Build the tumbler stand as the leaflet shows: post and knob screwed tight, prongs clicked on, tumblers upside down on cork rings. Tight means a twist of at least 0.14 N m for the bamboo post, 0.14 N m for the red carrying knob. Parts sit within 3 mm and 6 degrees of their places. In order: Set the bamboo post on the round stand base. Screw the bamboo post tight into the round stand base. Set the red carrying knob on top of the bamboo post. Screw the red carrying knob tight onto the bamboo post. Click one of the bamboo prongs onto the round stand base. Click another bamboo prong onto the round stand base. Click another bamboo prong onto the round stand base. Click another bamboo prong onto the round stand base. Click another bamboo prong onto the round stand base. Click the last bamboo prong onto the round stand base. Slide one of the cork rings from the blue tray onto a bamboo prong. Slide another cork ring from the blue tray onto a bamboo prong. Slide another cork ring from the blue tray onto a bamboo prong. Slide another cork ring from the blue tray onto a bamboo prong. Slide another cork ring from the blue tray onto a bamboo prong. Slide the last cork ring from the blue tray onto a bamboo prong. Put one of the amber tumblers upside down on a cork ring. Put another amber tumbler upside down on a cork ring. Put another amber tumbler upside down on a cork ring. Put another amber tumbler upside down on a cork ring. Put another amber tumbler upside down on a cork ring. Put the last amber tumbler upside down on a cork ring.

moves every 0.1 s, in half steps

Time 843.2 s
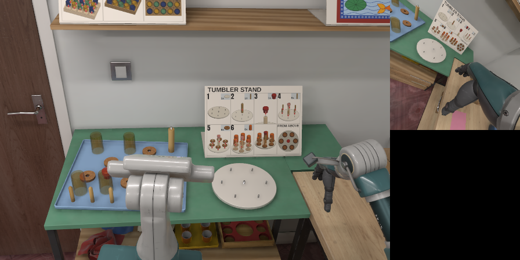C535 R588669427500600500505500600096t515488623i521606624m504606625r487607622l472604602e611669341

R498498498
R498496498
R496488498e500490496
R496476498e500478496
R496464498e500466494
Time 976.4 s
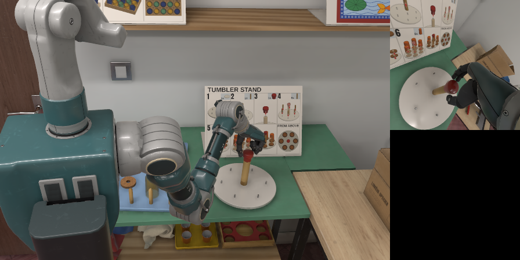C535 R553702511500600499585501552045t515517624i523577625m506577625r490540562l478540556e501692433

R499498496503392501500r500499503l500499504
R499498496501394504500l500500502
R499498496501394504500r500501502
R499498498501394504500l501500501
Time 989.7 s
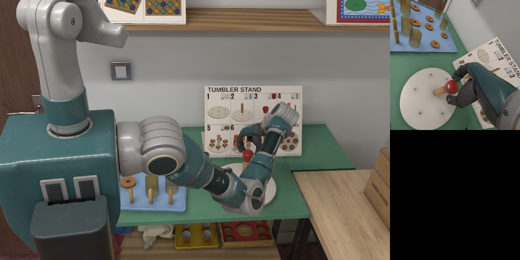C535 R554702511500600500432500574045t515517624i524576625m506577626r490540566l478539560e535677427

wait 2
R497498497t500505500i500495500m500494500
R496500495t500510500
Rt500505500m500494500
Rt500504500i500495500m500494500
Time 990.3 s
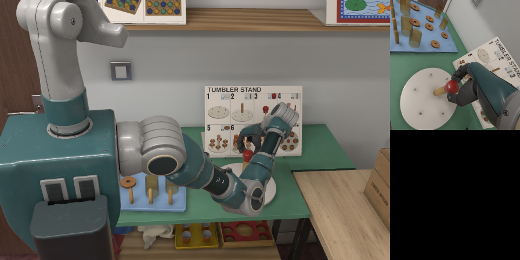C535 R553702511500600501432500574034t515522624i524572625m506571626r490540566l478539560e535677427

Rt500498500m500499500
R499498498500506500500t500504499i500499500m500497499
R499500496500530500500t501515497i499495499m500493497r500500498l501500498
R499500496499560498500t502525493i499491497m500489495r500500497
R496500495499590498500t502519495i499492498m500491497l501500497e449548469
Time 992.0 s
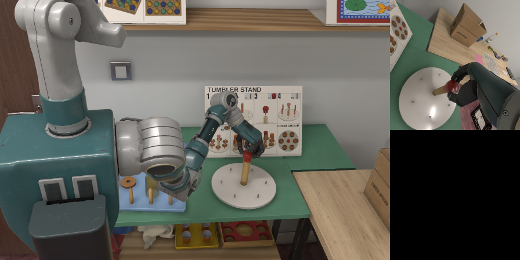C535 R553703511499600501593501463030t515525624i524570625m506570625r490541557l478541552e491683450

R499496496497582497500
R499496496499548498500r500502499
hold
R498496494500502500500t503523493
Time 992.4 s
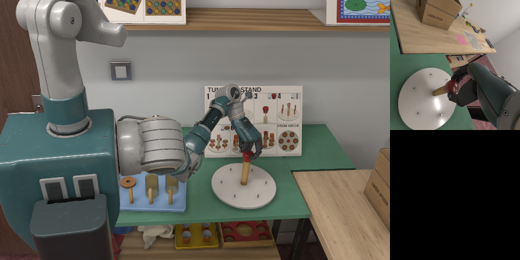C535 R553703511500600500572500431030t515525624i524570625m506570626r490543556l478542551e492676459

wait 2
Rt502517495i499491498m500491497
R499496496t500506499i500497500m500497499
Rt500499500i500501500m500501500
R499496496500496500500t500499500i500502500
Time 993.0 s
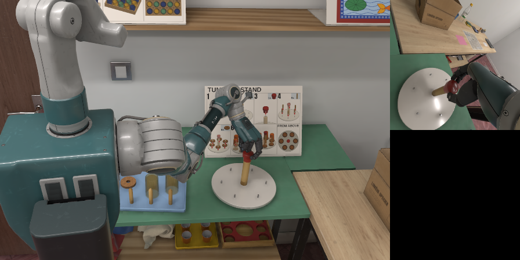C535 R553703511500600500572500431034t515522624i524571625m506571626r490543556l478542551e492676459

R497496499500472500500t500499500i500502500m500502500
R497498499500442500500t500499500i500503500m500503500
R499498496501416502500t500495500i500506500m500507500r500499501l500499501
R498498494501398502500i500504500r500499502l500500503
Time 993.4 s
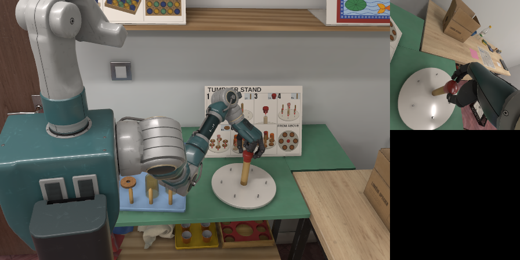C535 R554702511499600500595501469041t516519624i524576625m506576626r490543556l478541551e491682451

R497500497501390502500m500503500r500498506l501498505e525554415
R497500497501390502500r500499504l501499503
R499498498501390502500r500497504l501498505
R499498498501388502500t499500500r500499505e561520426
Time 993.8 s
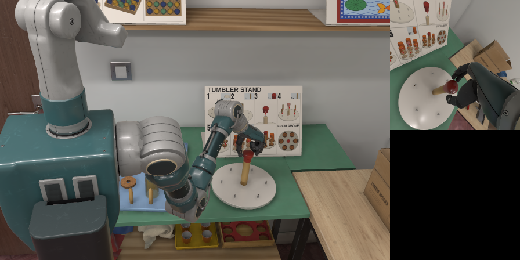C535 R553702511500600499589500545045t516517624i524577625m506577626r490540562l479539557e498692435

R499500496501388502500l500499504
R501498496501390504500r500501503
R501498497502390506500
R499498498502388506500r500500501
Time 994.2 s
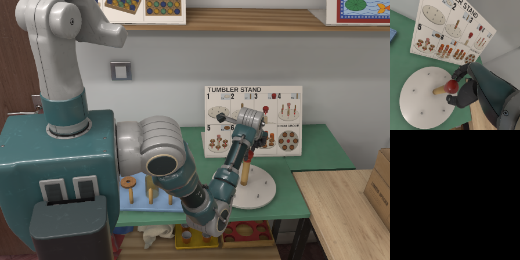C535 R553702511501600499530501595045t515517624i524577625m506577626r490540566l478539560e513692423

R499498498501388504500
R501498497501390504500
R499498498502390506500
R499498496502392506500e563440539
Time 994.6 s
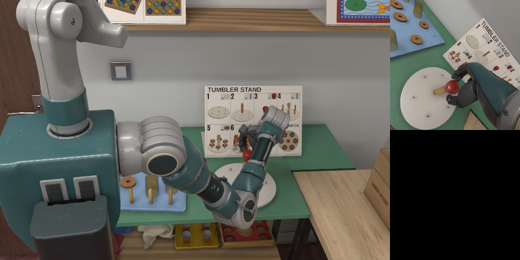C535 R553702511501600500454501589045t515517624i524577625m506577626r490540566l478539560e530683422

R501496497501406504500
R501496497501424504500
R499496496499456503500
R498496494501484502500
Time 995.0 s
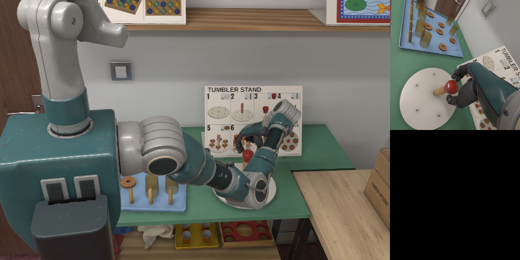C535 R553702511500600500420500560045t515517624i524577625m506577626r490540566l478539560e537673430

R498498494500498500500
hold
hold
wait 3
R497498499t500503500i500497500m500496499
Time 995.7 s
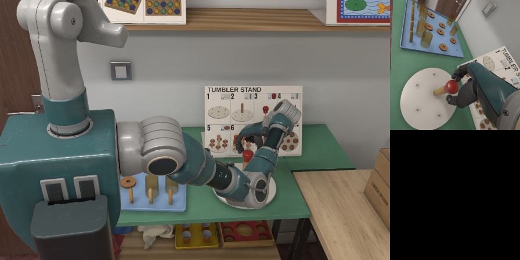C535 R553702511500600500420500559045t515517624i524577625m506577626r490540566l478539560e538673430

R497500499t500508500i500492500m500491499
Rt500502500i500499500m500498499
Rt501511498i499496499m500495499r500500498l501501498
Rt500499500i500496500m500501500r500501500l501500500
R497498497500504500500i500496500r500500501
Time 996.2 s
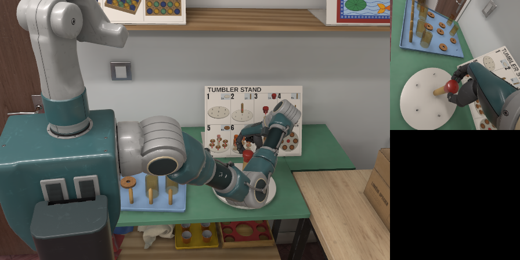C535 R553702511500600500420500560034t515523624i524572625m506572625r490540565l479539559e538673430

R497498497500524500500t500504500i500499500m500498500r500500501
R499500496500550500500t502516497i499496499m500493499r500500498l500500498
R499500496499574498500t502517496m500493498r500500497
R497500497501588497500t502513497m500496499r500500497l501500497e453552463
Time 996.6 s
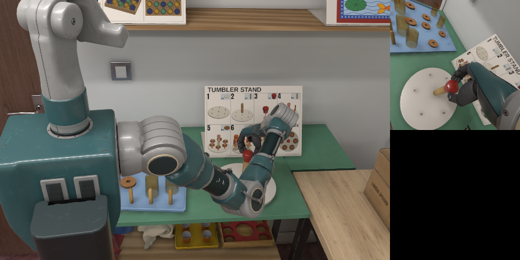C535 R554702511500600500442500581032t514524624i524571625m506570625r490540564l479539558e534679425

R495500498501596497500t502514497i499494499m500494498r500500497l501500497
R495498498499598498500t503516496i499492498m499493498r500500497
R497500499499596498500t503519495i499491498m499491497r500500497l500500498e437538495
R497500499499594496500t504522494i499490498m500490497r500500497l500500498
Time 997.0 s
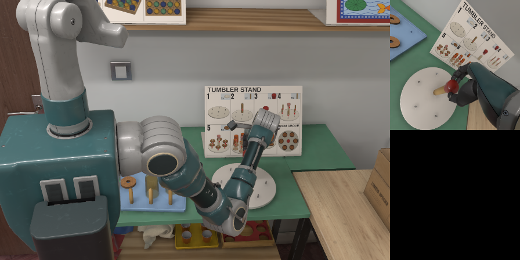C535 R554702511500600500506500600031t514524624i524571625m506570625r490540561l479539555e522688420

R497498499499584496500t504525492i498489497m500490496l500500498
R497498499499568498500r500501497l500501498
R497498499501540497500t504526492i498486497m500487496l500501498
hold
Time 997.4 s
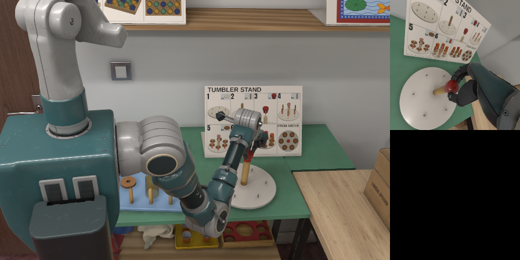C535 R553702511500600500551500586031t514525624i524571625m506570625r491541558l479540553e512692422

hold
Rr499501499l500501499
hold
hold
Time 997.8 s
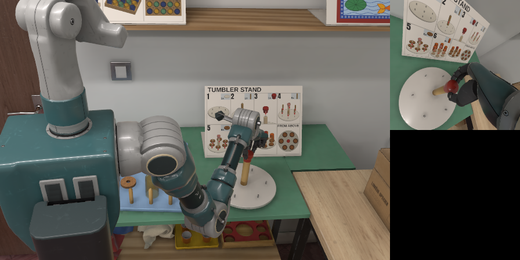C535 R554702511501600500552500585030t514524624i524570625m506569625r490541557l478541551e512692422

R497498499500520500500r500502499l500501499
R497498499500542500500
R496498499500552500500
R497498499499550498500
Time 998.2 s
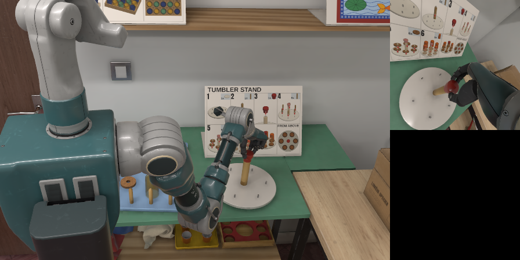C535 R553702511500600500573500568030t512524624i524570625m507570625r490543556l478542550e507693426

R497498499499532498500t507527491
hold
R499498496
Rt510527492i498489497
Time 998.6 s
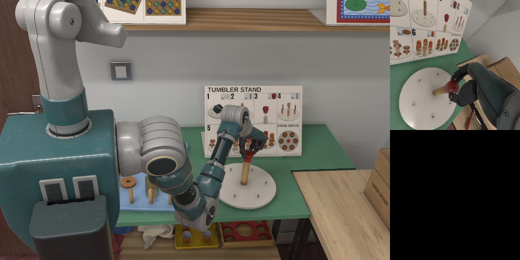C535 R553702511500600500579500561030t511525624i524569625m507570625r490543556l478542550e504693428

hold
R499498496500502500500
R499498498500504500500t510526492m499488496
R499498498500514500500
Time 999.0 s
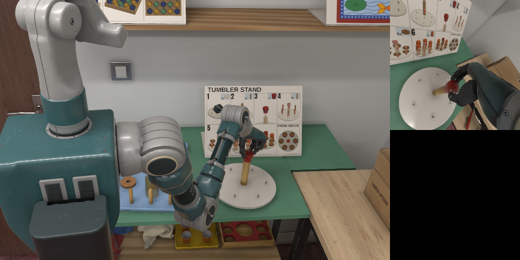C535 R553702511500600500580500560030t513524624i524569625m507570625r490543556l478542550e504693428

R497498499500526500500
R497498499500532500500
R497498499499532498500t510525492
R499498496499522498500
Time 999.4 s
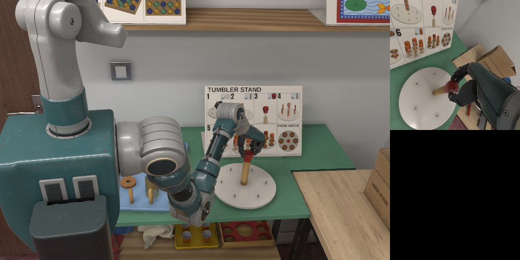C535 R553702511500600500590500543030t512524624i524569625m507570625r490543556l478542550e501692432

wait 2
Rt509519495i498492498m499491497
Rt503507499i499497499m500497499
Rt500499500i500501500m500501500
R497492499t500499500i500501500m500501500
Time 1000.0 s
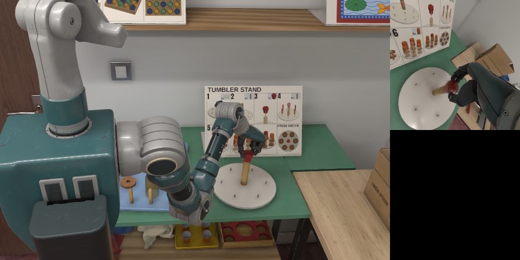C535 R553702511500600500591500541033t512523624i525571625m507571625r490543556l478542550e500692432

R497472499500496500500t500498500i500502500m500502500
R492452496500488500500t500498500i500502500m500502500
R476446492500470500500t501494500i500505500m500505500r500499501l500499501
R453456487501452502500t502494500r500499502l501497503
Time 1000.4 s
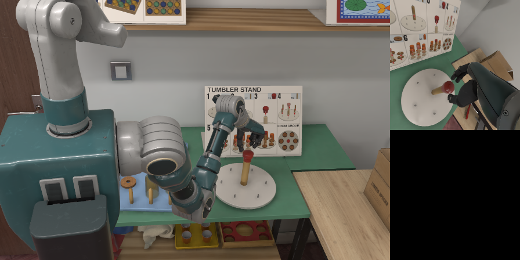C535 R550694510501600499584500554041t512519624i525574625m507575626r490543556l478541551e502691433

R422480477501442502500t502496500i499503500r500498506l500499504
R396502471501440502500t502499500r500499504l501498504
R381518468501440502500r500497504l501499505
R379526469501440502500r500499505l501499504e505520424
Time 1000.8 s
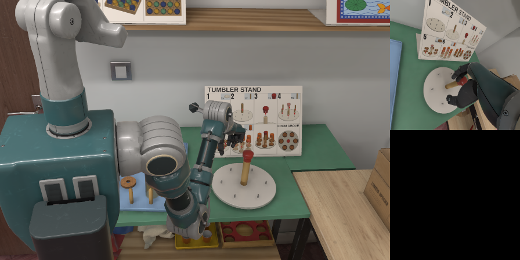C535 R529694505501600500554499584045t515517624i524576625m507577626r490540562l479539557e499696423

R381532468499438503500e517514422
R385532468499438503500r500501503l500500502e516510431
R381530470501438502500e525502438
R379530469501438502500r500500501l500500501e527500444
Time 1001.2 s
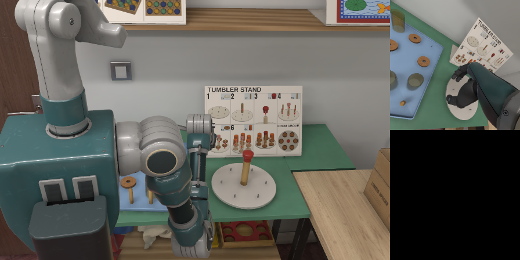C535 R505700499501600500513500599045t515517624i524576625m507577626r490540566l479539559e503698408

R381530468499438503500
R381530468499440503500
R379530470499440503500
R379532470499440503500
